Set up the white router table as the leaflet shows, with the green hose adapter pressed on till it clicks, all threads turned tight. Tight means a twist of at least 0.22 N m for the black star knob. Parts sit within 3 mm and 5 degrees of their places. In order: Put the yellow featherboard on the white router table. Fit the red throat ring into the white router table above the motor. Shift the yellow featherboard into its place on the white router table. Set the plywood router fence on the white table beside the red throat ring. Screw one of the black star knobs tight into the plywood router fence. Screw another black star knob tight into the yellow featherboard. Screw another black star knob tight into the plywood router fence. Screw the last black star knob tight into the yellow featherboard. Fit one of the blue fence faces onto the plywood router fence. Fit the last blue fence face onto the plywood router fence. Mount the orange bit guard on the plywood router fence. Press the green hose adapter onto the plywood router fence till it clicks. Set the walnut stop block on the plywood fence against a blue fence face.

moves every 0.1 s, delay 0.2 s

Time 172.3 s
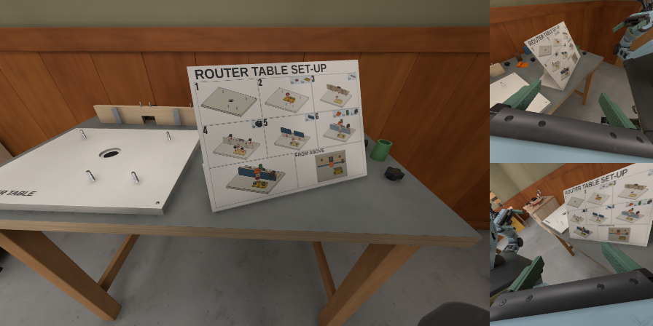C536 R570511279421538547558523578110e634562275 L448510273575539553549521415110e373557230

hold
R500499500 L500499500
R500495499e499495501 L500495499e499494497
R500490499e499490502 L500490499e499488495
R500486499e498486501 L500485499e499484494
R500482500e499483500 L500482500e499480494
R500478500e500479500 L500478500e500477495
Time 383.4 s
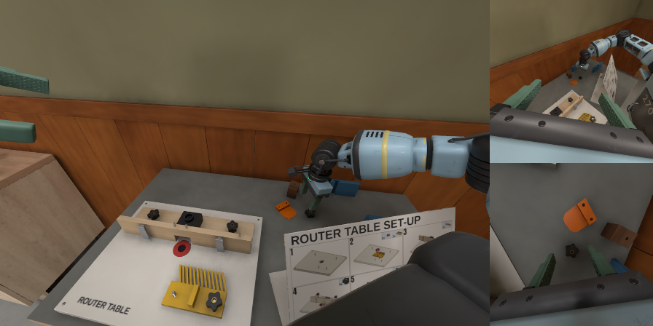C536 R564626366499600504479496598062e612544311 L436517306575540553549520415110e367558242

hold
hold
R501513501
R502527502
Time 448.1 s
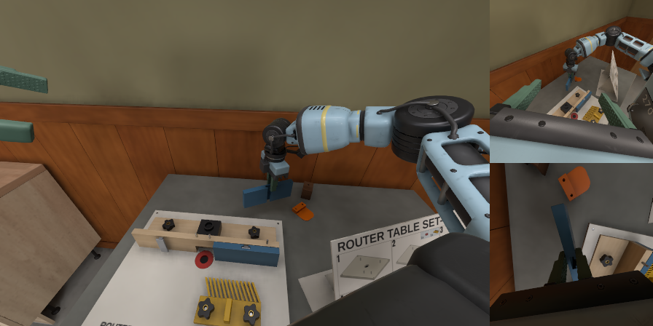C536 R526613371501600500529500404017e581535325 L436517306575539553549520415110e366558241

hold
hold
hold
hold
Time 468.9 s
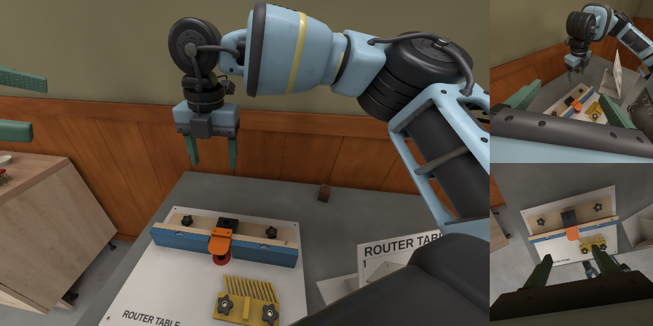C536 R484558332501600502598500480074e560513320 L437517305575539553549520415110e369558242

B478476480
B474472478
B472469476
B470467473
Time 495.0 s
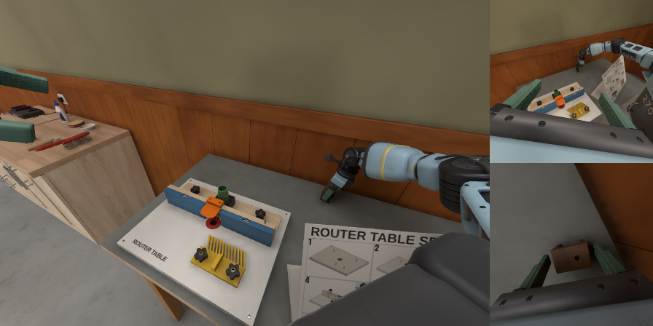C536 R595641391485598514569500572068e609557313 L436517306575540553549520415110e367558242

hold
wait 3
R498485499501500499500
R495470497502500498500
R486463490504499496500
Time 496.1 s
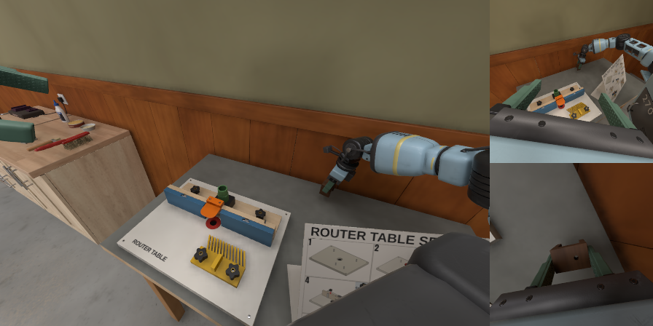C536 R587625386491597523568489573057e619548305 L436517306575539553549520415110e367558242

R459472472507496495500e503489496
R456481470504496497500e499492501
R453487468502495499500
R453494467500495501500
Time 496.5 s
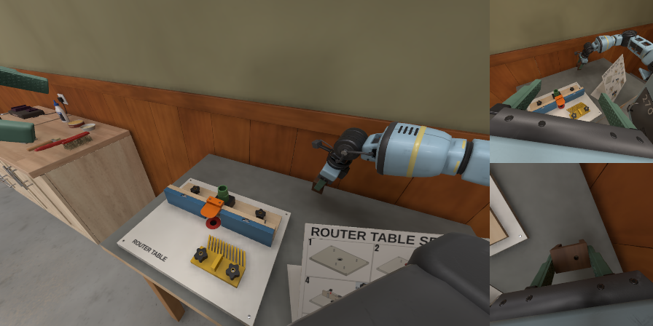C536 R570612375498594534562474574057e621543302 L436517306575540553549520415110e367558242

R453496468498495502500
R454498467495494503500
R456496468494494503500e482491515
R457494469493494504500e480489515
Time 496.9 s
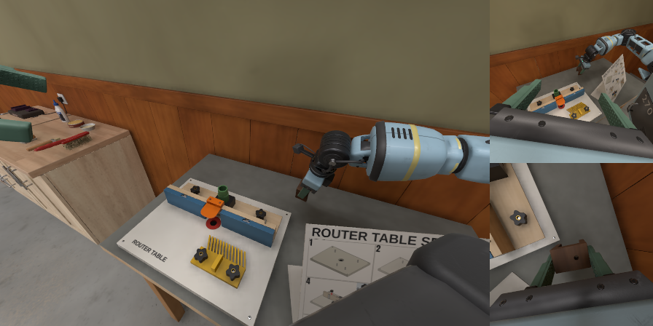C536 R549608361494594534557475578057e616541307 L437516305575540553549520415110e367558242

R459492471491495504500
R461491472490495504500
R463490473490495504500
R470491477491495504500
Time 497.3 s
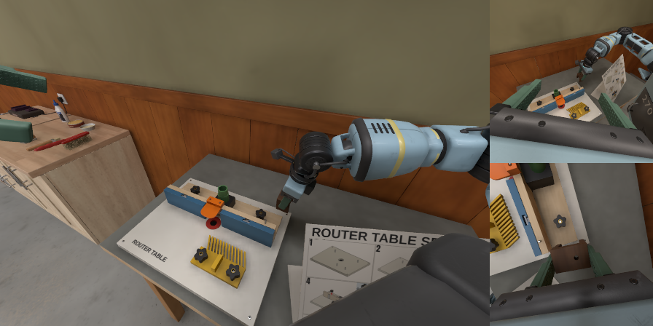C536 R530605348487597522551488585057e607537313 L437516305575540553549520415110e367558242

R478493483493497503500
R487496491496498502500
R496499497
hold
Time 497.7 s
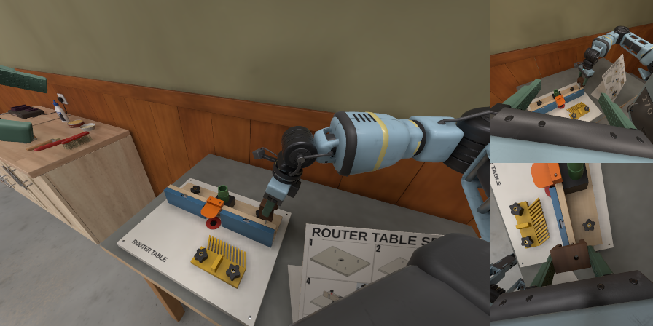C536 R518602340481598510546500589057e601536317 L437516305575540553549520415110e367558242

hold
R500513501e497501501
R499526502
R499529502
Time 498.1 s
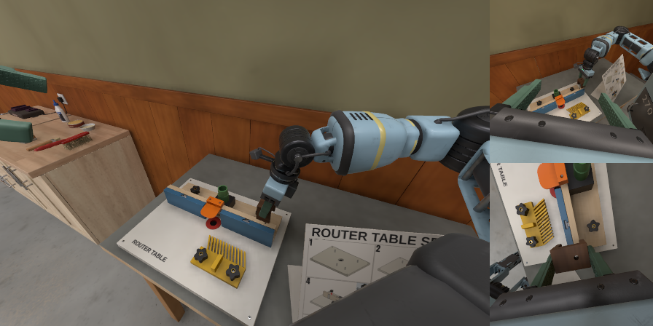C536 R517602339480598509546501589057e601536317 L436517305575540553549520415110e367558242

R500525501
R500515500
R500508500
R500504500
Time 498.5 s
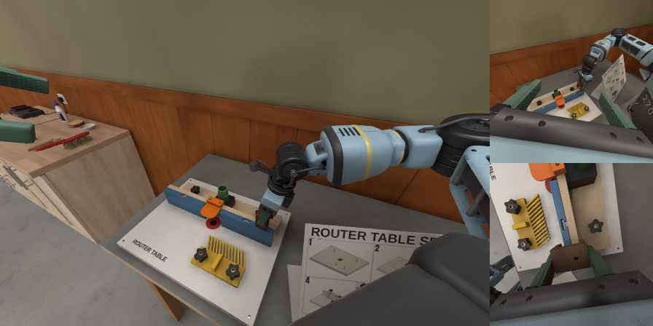C536 R517614340480598509546501589057e599541319 L436517306575540553549520415110e367558242

R500504500
hold
hold
hold
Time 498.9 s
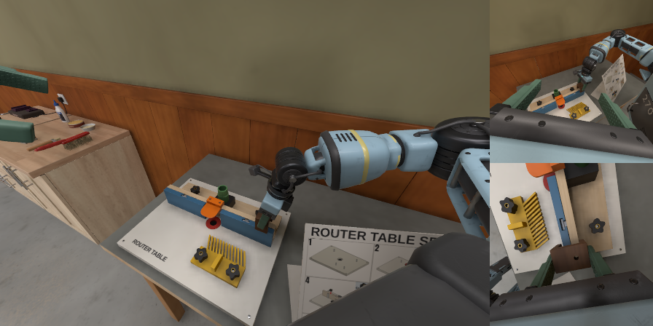C536 R517616340480598509546501589057e599542319 L436517306575540553549520415110e367558242

hold
R500500500
R500502501
R500504501
R500505500
R500505500
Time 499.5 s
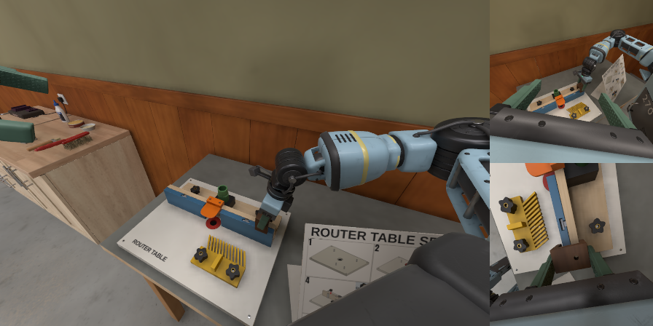C536 R517617341480598509546501589057e599542319 L436517306575540553549520415110e367558242

R500505500
R500505500
R500505500
R500505500
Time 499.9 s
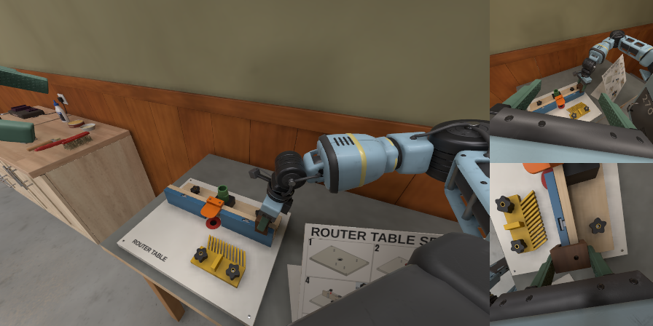C536 R517619341480598509546501589057e599543319 L436517306575540553549520415110e367558242

R500505500
R500506500
R500506499
R500505500
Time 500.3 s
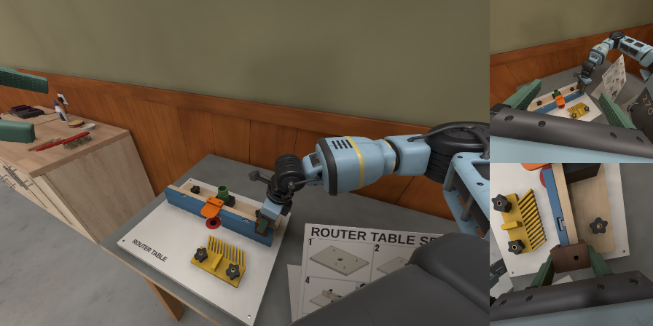C536 R517622341480598509546501589057e598544320 L436517306575540553549520415110e367558242

R500505500
R500505500499500500500
R500507500
R499506500
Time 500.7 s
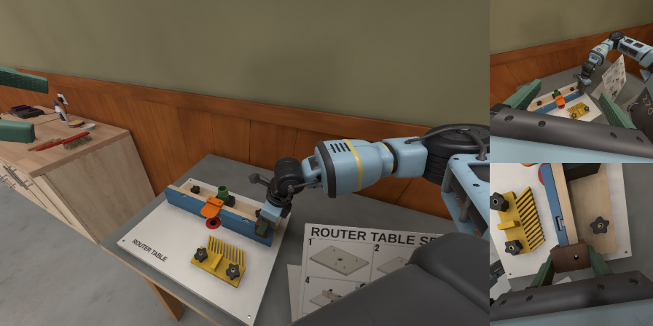C536 R517624341481598509546501589057e598546320 L436517306575540553549520415110e367558243

R500505500e497498502 L500500500
R500504500e497498502
R500504500e498501501
R500502501e499501500
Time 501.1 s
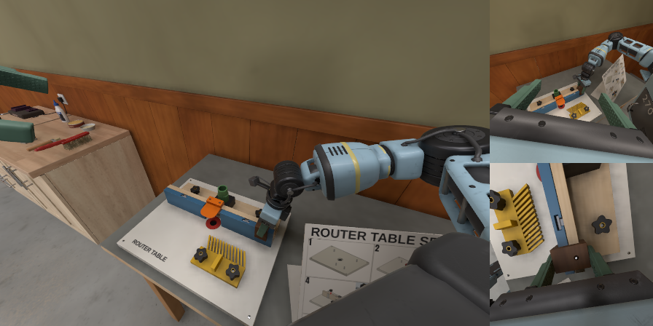C536 R517626340481598508546501589057e597545320 L436517306575540553549520415110e367558242

Re499501500
hold
hold
R500501500500501499515
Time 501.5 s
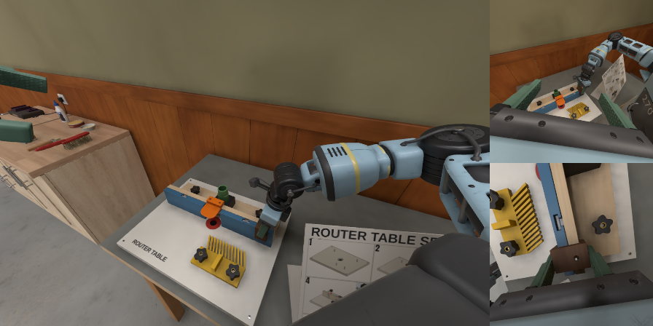C536 R517627340480598509546501589057e597546320 L436517306575540553549520415110e367558242

R500498500
R500488500
R500475500
R501464498501500500500
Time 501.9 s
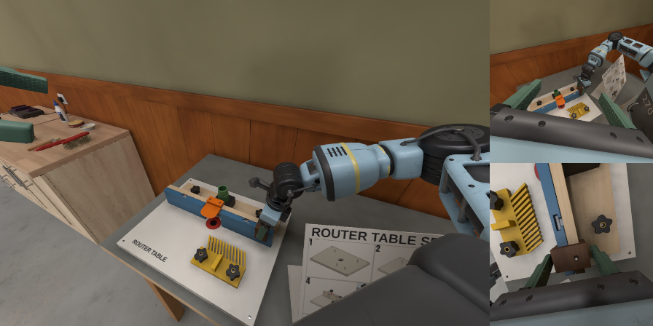C536 R517625340481598509547501588072e597545320 L436517306575540553549520415110e367558242

R502458496502500500508
R506457491506500499500
R510460484510501498520e513480489
R512467479512501498500e513482488
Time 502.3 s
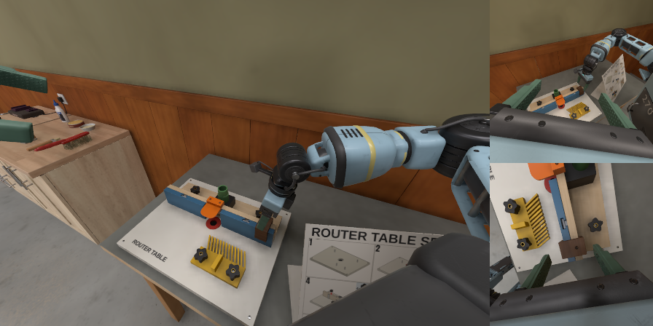C536 R518607338481597514547497588080e602538317 L436517306575539553549520415110e367558242

R513476478513501498500
R510483483510501498500
R506489490506501498500
R502494496
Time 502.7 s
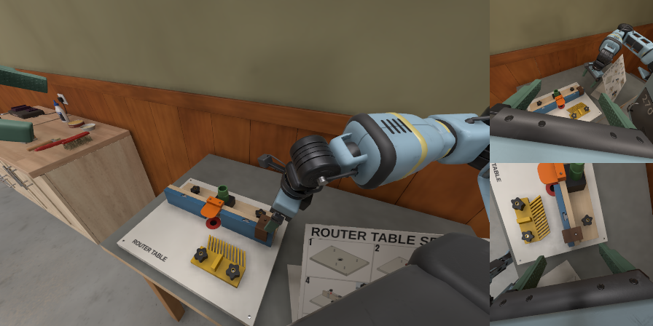C536 R523596330484594531548480585100e606532313 L436517306575539553549520415110e367558243

R500498499501500500500
hold
hold
hold
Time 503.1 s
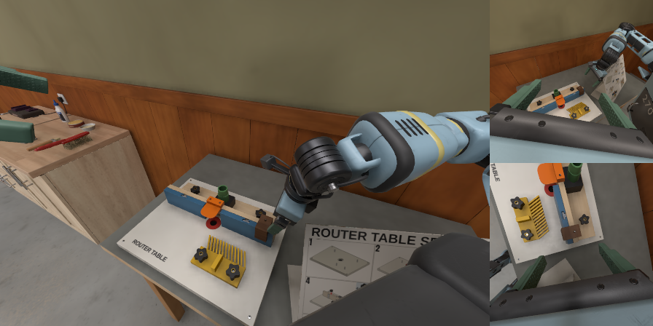C536 R523594328485593534548477585100e607532312 L436517306575540553549520415110e367558242

hold
hold
hold
hold
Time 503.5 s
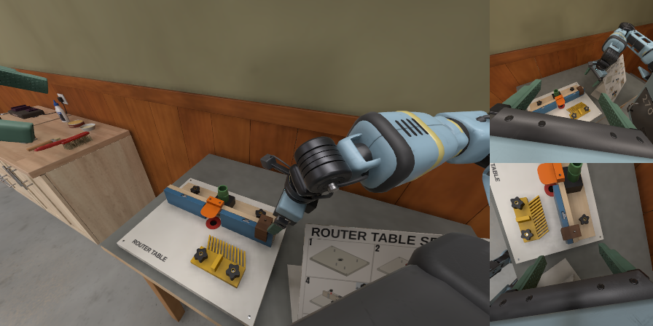C536 R523594329485593534548477585100e607532312 L436517306575540553549520415110e367558242

hold
hold
hold
hold
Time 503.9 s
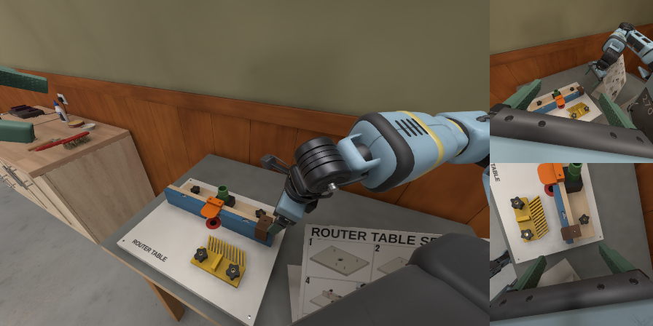C536 R523594329485593534548477585100e607532312 L436517306575540553549520415110e367558242

done
